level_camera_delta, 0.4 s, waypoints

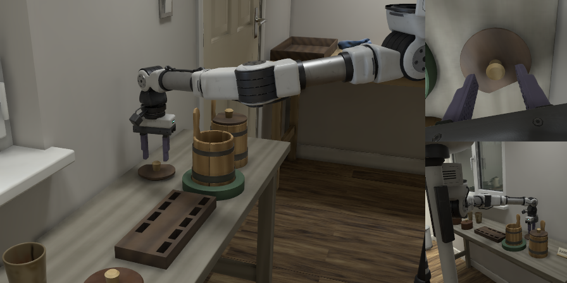R -162 553 1366, 0 100 0, -97 0 25, 50. Base. Camera 613, 0 35 94, 100 0 0

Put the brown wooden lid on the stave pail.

R500528500500499500500 B500500500
